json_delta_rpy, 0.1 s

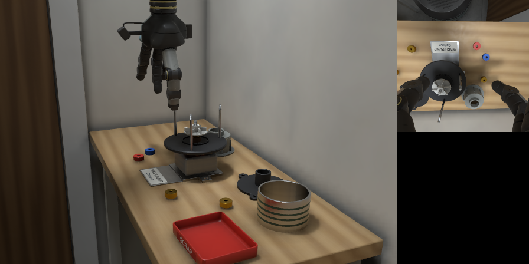R 590 9 186, 1 4 -100, 31 95 4, 114, tips 0 -73 176, 30 124 157, 0 64 178, -30 122 160. Camera 51 -839 409, 57 76 -31, 80 -60 0

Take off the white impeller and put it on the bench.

{"arm": {"position": {"x": 8.7, "y": -16.4, "z": 1.4}, "rotation": {"roll": -0.2, "pitch": 0.1, "yaw": -0.4}, "grip": 0.63, "thumb": {"thumb_x": 0.0, "thumb_y": 2.2, "thumb_z": -0.4}, "middle": {"middle_x": 0.0, "middle_y": -3.8, "middle_z": -0.1}}}
